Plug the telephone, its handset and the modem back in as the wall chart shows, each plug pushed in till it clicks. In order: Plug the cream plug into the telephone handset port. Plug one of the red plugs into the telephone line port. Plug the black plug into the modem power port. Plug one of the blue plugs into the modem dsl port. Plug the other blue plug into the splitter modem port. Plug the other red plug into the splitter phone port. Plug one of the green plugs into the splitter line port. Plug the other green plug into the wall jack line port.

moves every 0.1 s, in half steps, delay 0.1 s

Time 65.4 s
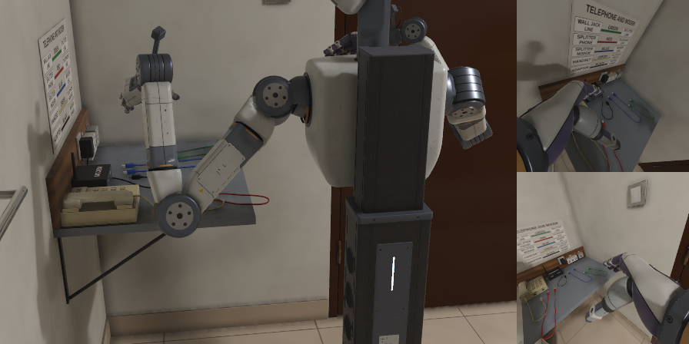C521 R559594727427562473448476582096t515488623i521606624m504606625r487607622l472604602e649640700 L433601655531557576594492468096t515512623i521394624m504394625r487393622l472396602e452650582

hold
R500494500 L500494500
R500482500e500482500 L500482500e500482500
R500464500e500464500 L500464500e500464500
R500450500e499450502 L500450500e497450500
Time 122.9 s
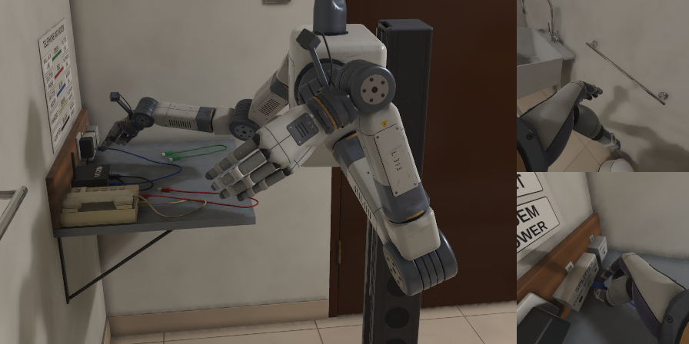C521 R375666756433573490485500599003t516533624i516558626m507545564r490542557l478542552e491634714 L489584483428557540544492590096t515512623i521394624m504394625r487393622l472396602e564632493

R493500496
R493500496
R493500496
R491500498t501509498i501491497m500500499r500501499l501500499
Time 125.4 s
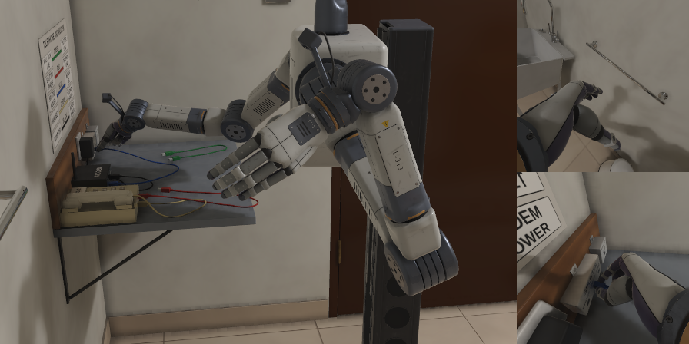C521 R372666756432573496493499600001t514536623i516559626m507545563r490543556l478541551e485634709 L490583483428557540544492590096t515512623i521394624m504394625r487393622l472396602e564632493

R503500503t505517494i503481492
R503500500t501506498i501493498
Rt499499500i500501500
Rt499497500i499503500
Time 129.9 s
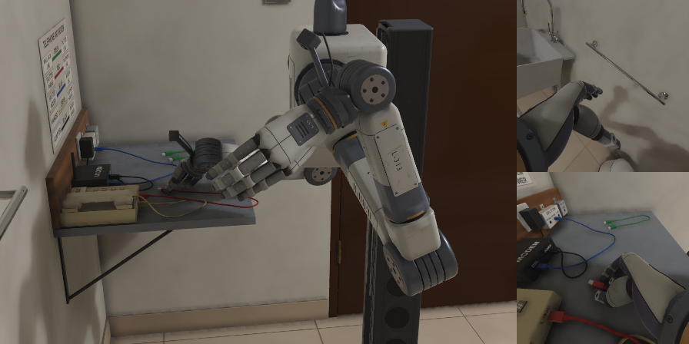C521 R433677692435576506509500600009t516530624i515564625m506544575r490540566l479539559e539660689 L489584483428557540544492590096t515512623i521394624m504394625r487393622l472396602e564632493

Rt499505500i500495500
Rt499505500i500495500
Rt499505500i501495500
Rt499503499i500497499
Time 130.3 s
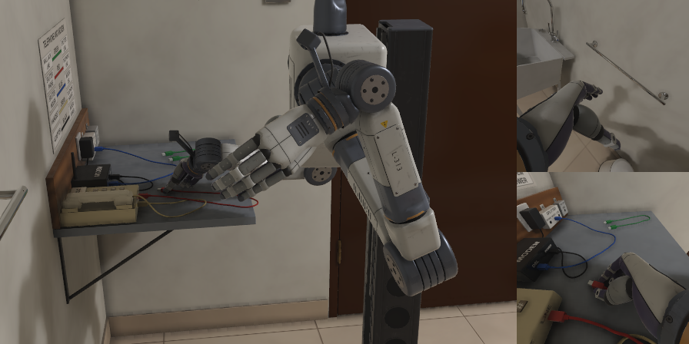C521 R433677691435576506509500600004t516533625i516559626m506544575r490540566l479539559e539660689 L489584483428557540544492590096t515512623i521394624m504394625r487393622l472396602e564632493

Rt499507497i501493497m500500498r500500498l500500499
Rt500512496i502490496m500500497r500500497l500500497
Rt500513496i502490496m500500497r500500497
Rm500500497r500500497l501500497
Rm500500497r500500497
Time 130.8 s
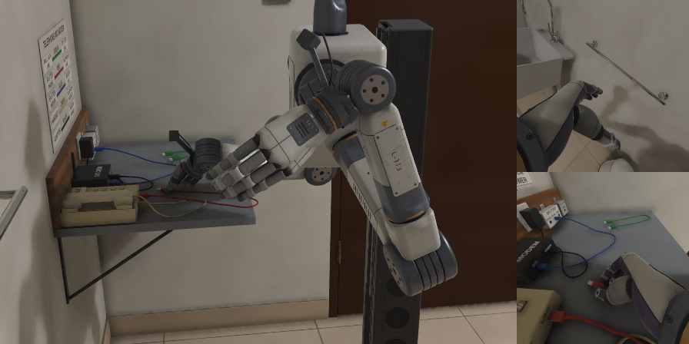C521 R433677691435576506509500600003t517534624i516558625m506544572r490540563l479539556e539660689 L489584483428557540544492590096t515512623i521394624m504394625r487393622l472396602e564632493

Rm500500497r500500497l501501498
Rm500500497r500500497l500500498
hold
Ri501490497m500500497r500501497l500500498
R499486502501498498500
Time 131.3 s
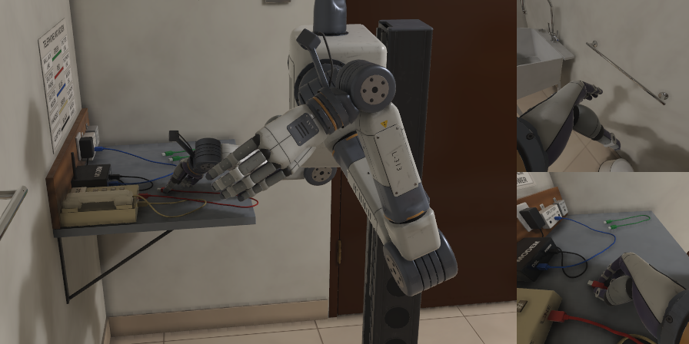C521 R433677691435576506509500600003t517534624i516558625m506544567r491540559l479540553e539660689 L489584483428557540544492590096t515512623i521394624m504394625r487393622l472396602e564632493

R496460505501496498500m500500497
R481448523500494500500t500509497i501491497m500500497r499501499l500501499
R457460550500494500500t501505498i501494498m500501498e463488537
R436478572500492500500t501504499i501495499m500500501r499501500l500501500e454482548
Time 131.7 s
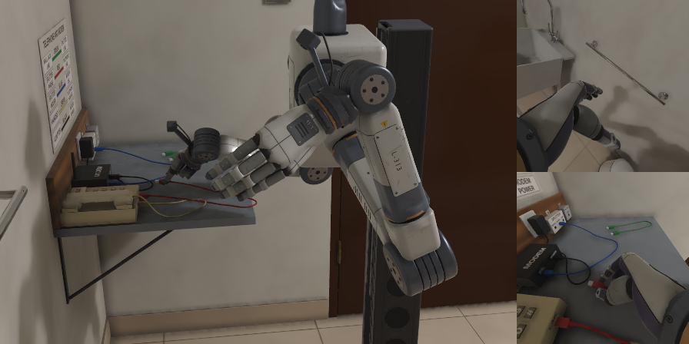C521 R431670694435576504506500600003t516534624i516559625m507544564r490541557l479541552e537660690 L489584483428557540544492590096t515512623i521394624m504394625r487393622l472396602e564632493

R428488581500492500500r500501501l500500501e451480548
R428494581500492500500t500506498i501494498e454480542
R429494584500492500500t500508498i501493498e452478541
R430494582500492500500t501509497i501492497m500500499r500500499e452476538
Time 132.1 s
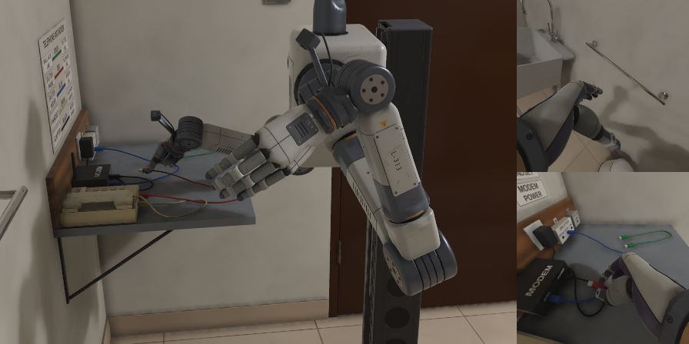C521 R416668710435576501501500600003t516534624i516558625m507544565r490542558l478541552e527656700 L489584483428557540544492590096t515512623i521394624m504394625r487393622l472396602e564632493

R430494582500492500500t501510497i501491497l500501499e450474537
R427494582500494500500t501511497i501490496m500501498r500501499e447470534
R427494582500494500500i502489496r500501499e446468530
R427494582500492500500e444466529
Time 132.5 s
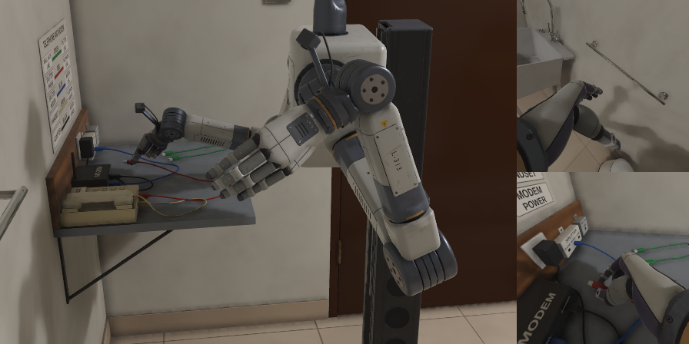C521 R402666727436577497496500600003t516534624i516558625m507545563r490543557l478542552e517651707 L489583483428557540544492590096t515512623i521394624m504394625r487393622l472396602e564632493

R428496581500492500500e444464526
R431496578502494501500
R434498568502494501500
R440500546
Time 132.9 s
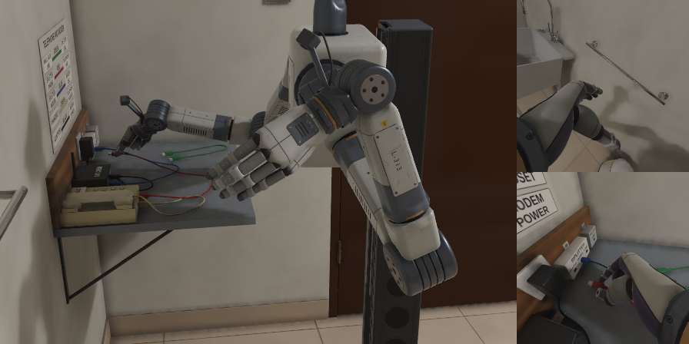C521 R388665743436576494491500600003t516534624i516558625m507545563r490543556l478542551e504644712 L489583483428557540544492590096t515512623i521394624m504394625r487393622l472396602e564632493

R448504521500498500500
R463506500
R483504496
Rt502507498i501493498
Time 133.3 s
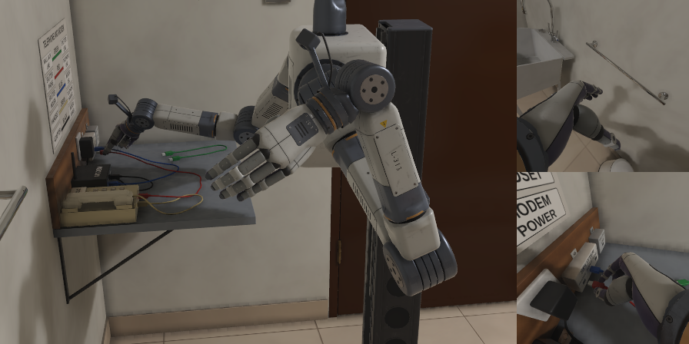C521 R378666747436576493489500599003t516534624i516558625m507545563r490543556l478542551e494639711 L489584483428557540543492590096t515512623i521394624m504394625r487393622l472396602e564632493

Rt501504499i500496499m500499501
Rm500499502r500499501l501499501
R498502499t501506498i501494498m500499502r500499502
R496502499t500507498i501493498
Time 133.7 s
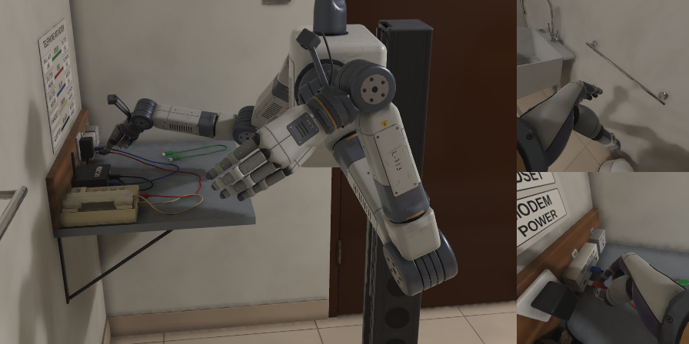C521 R378666747436576493489500599003t517534624i516559625m507544564r490542557l478541552e494639711 L489583483428557540544492590096t515512623i521394624m504394625r487393622l472396602e564632493

R492500501i501492498r499500500
R492500501m500501499
R491500498t501507498r500501499l500501499
R494500498
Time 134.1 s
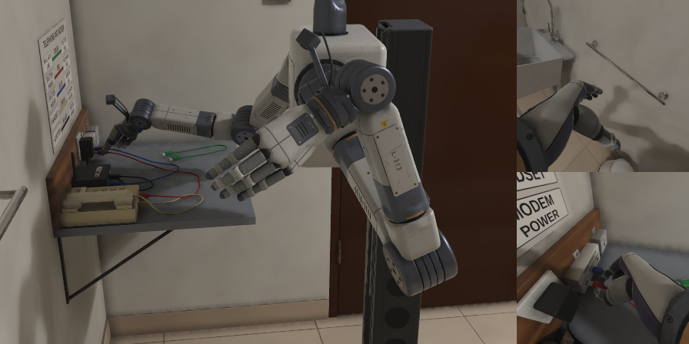C521 R377666747436576493489500599003t516534624i516559626m507545564r489542558l478541552e492638710 L489584483428557540544492590096t515512623i521394624m504394625r487393622l472396602e564632493

R493500499
hold
R494500498
R494500498
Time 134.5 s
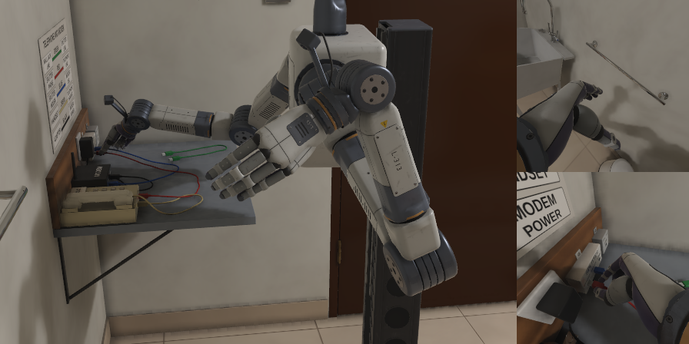C521 R376666747436576493489500599003t517534624i516559626m507545564r490543557l478542552e491638709 L489584483428557540544492590096t515512623i521394624m504394625r487393622l472396602e564632493

R493500496
R491500495t500508498i501491497r500500499
R490502497t501510497i502490496m500500499
Rt502512497i502488496
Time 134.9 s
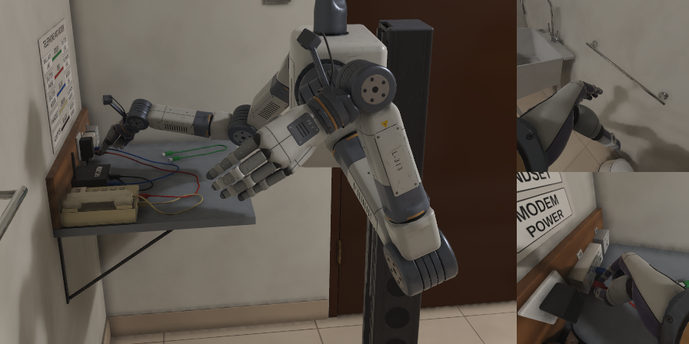C521 R375666746436576493489500599003t516534624i516558626m507545564r490543557l478542551e490638709 L489583483428557540544492590096t515512623i521394624m504394625r487393622l472396602e564632493

R494502498t502513496i502487495
Rt502515495i502485494
Rt503516494i503483493
Ri503484494
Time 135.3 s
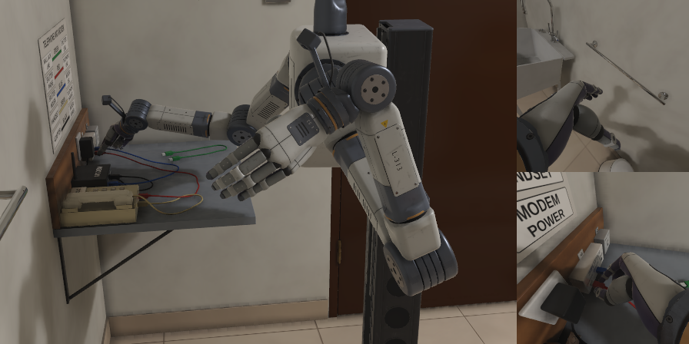C521 R374666746436576493489500599002t516535624i516558625m507545563r490543557l478542551e489637709 L489583483428557540544492590096t515512623i521394624m504394625r487393622l472396602e564632493

Rt503522491i504478490
R491502495500502500500t503524491i504476490
R487502494500504500500i504476489
R484502491499504502500i502475489
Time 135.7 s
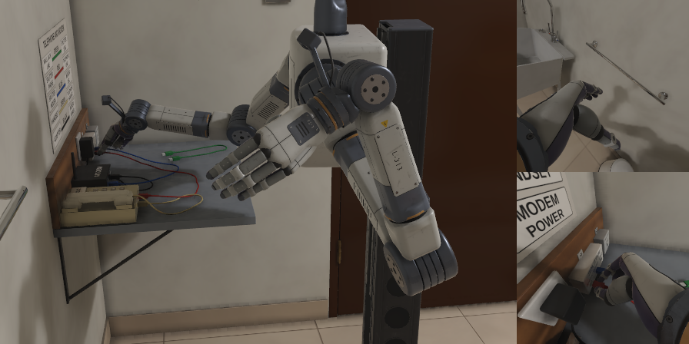C521 R374666746436577494491500600001t516536624i518559626m507545563r490543557l478542551e489637708 L489583483428557540544492590096t515512623i521394624m504394625r487393622l472396602e564632493

R482502490
R481504492
R479504490500500500500t507522491
R482504490
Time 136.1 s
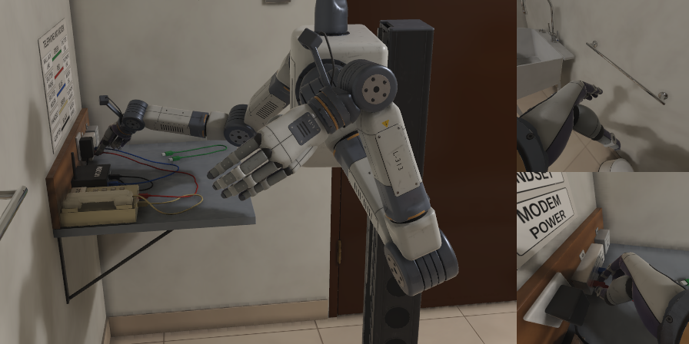C521 R373666746436576495493500600000t515537624i517559626m507545563r490543557l478542551e487637707 L490583483428557540544492590096t515512623i521394624m504394625r487393622l472396602e564632493

hold
hold
R494504498499496502500
R500502503499492502500
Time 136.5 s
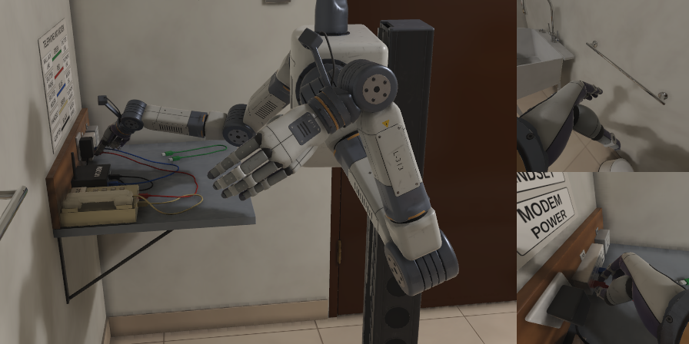C521 R373666746436577496493500600000t515537623i517559626m507545563r490543557l478542551e486636706 L490583483428557540544492590096t515512623i521394624m504394625r487393622l472396602e564632493

R503502503
R504502501t504517494i502480492
Rt501506498i500493498
Rt499499500i500501500
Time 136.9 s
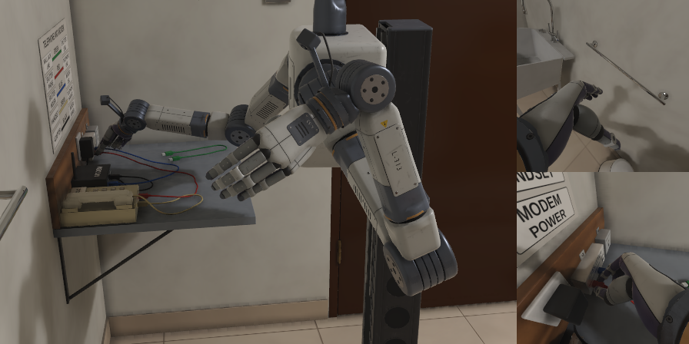C521 R373666746436576493490500600002t517536624i518559626m507545563r490543557l478542551e488637708 L489583483428557540543492590096t515512623i521394624m504394625r487393622l472396602e564632493

Rt499497500i500503500
Rt499496500i500505500
Rt499495500i499505499m500499505r500499502l500499501
Ri498503499m500499506r500498506l501497503
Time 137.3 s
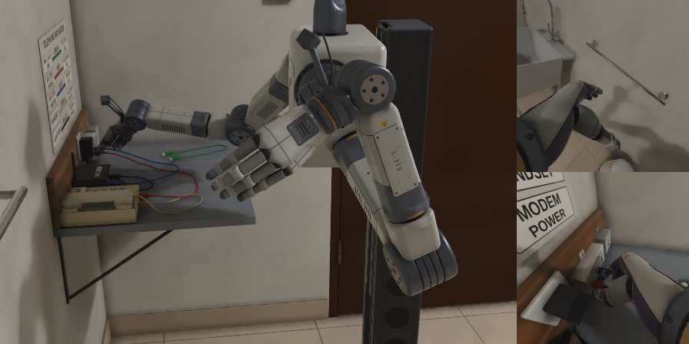C521 R373666746436576493490500600008t516532624i517563626m507545563r490543557l478542551e488637708 L489584483428557540543492590096t515512623i521394624m504394625r487393622l472396602e564632493

Rt499498500m500500506l501498505
R504496501t499496500i499503500m499500506l500499503
R520478504500498500500m499500502r500500502l500500502
R542462509500496500500m500500502r500500502l500500502e545504536
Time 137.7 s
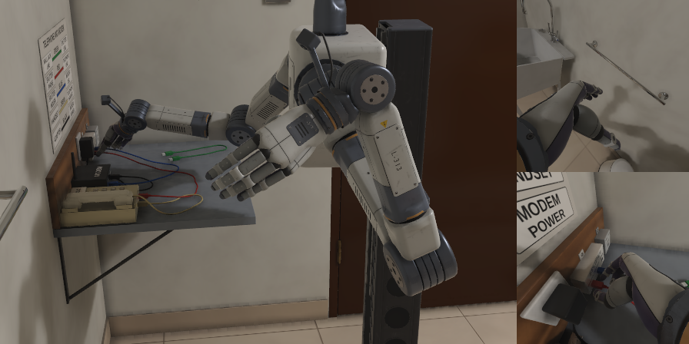C521 R374666746436576493490500599013t515527624i516567625m506544571r490541562l478539556e489637708 L489584483428557540543492590096t515512623i521394624m504394625r487393622l472396602e564632493

R571474521500486503500m500500502r500500502e582508554
R596500529500478503500r500500502l500500502e613506565
R608516534499472502500m500500502
R611516534499472502500r500499501l501500502
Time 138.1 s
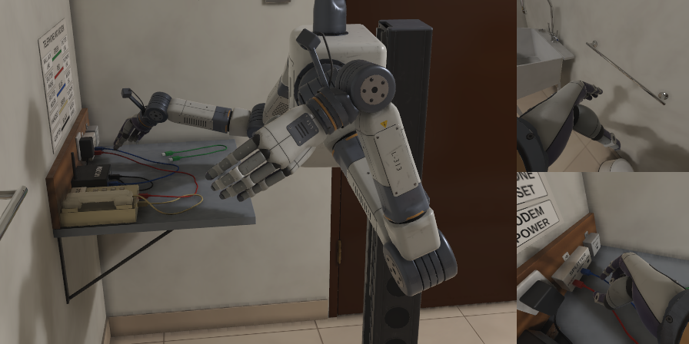C521 R390662750436576487480500598016t515526624i515568625m506544573r490541565l478539558e504639717 L489583483428557540544492590096t515512623i521394624m504394625r487393622l472396602e564632493

R609516532497472503500
R611516534497472503500
R609512535499472502500e619434557
R608512534499472502500e611418555
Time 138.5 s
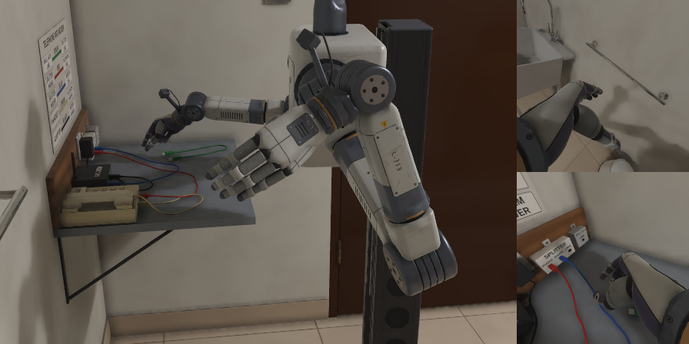C521 R412666756439574474461500592016t515526624i515568625m506544574r490540566l479539560e530634729 L489584483428557540544492590096t515512623i521394624m504394625r487393622l472396602e564632493

R602510532499472502500
R596510529499474502500
R576506522499480502500
R554508517499486502500
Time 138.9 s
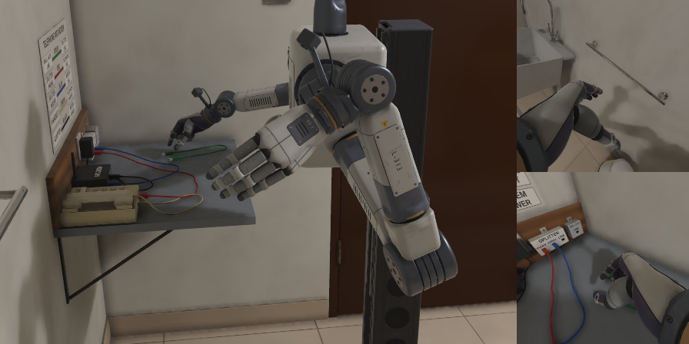C521 R432667762444574463445500583016t515526624i515568625m506544574r490540566l479539560e550616739 L489583483428557540544492590096t515512623i521394624m504394625r487393622l472396602e564632493

R528504511e508456515
hold
hold
hold
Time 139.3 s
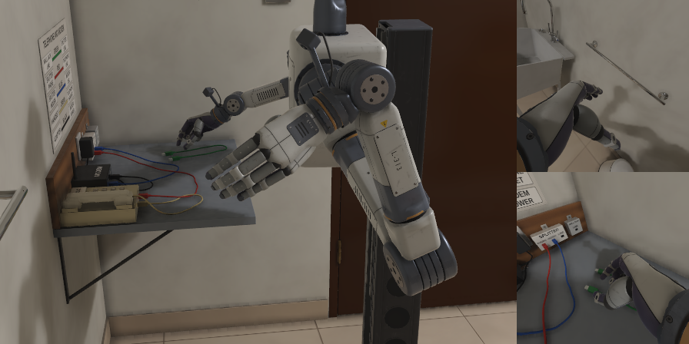C521 R437668764445573460441500581016t515526624i515568625m506544574r490540566l479539560e553606742 L489584483428557540543492590096t515512623i521394624m504394625r487393622l472396602e564632493

hold
R494518495
R488534490
R483538489
R484532491500502500500
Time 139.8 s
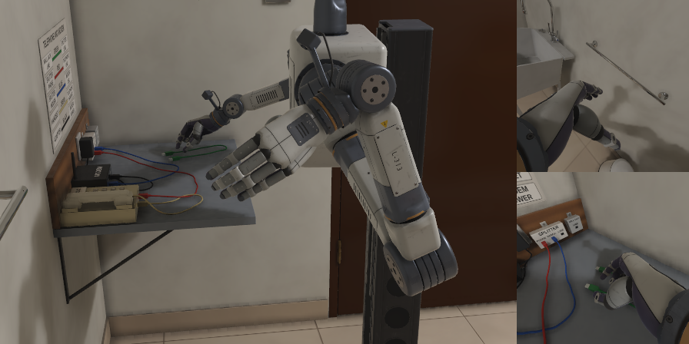C521 R436671763445573460441500581016t515526624i515568625m506544574r490540566l479539560e552608742 L489584483428557540544492590096t515512623i521394624m504394625r487393622l472396602e564632493

R487526491t500504499i500496499m500500499l500500499
R488522492t500502500i499497500m499500500l499500500
R493512496t500503500i500497500m500500499l500500499
Rt501507499i501494499m500500498r500501498l500500498
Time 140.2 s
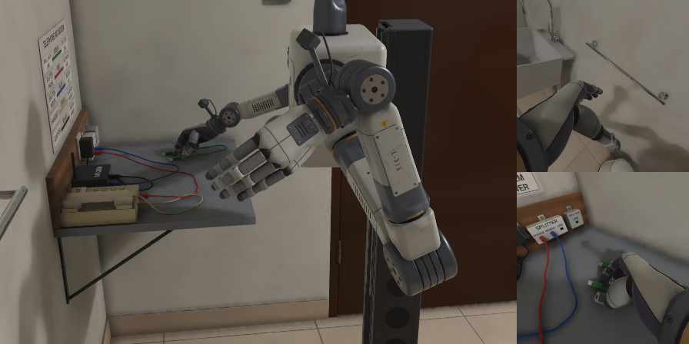C521 R433677761445573460442500581012t515528624i515566625m506544574r490540566l479539559e549613741 L489584483428557540544492590096t515512623i521394624m504394625r487393622l472396602e564632493

Rt500511497i501490497m500500497r500500497l501501497
R500502500i501491498m500500497r500500497
Rm500500497r500500497l501501498
Rt499502500i500498500m500500497r500500497l500500498
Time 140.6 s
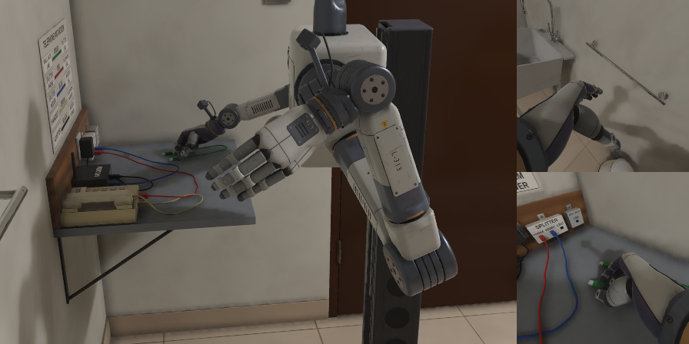C521 R433677761445573460442500581003t516535622i516560624m506544571r490540563l479540557e549614740 L489584483428557540544492590096t515512623i521394624m504394625r487393622l472396602e564632493

Rt500499501i500501500m500500497r500500497l500500498
Rm500500497r500501498l500500498
Rt500501500i500498500l500501499
hold
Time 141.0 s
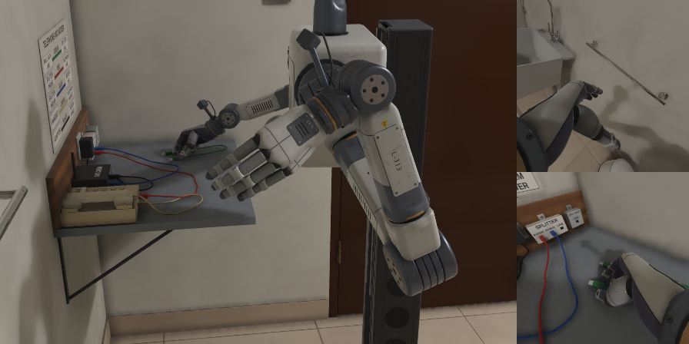C521 R433677761445573460442500581004t516534623i516561624m506544567r490540560l479540554e549614740 L489584483428557540544492590096t515512623i521394624m504394625r487393622l472396602e564632493

Rm500500501
hold
R498498499t499502500i500497499
R496472499500506500500
R486448498500512500500t500502500
R454444505500522500500t501503500
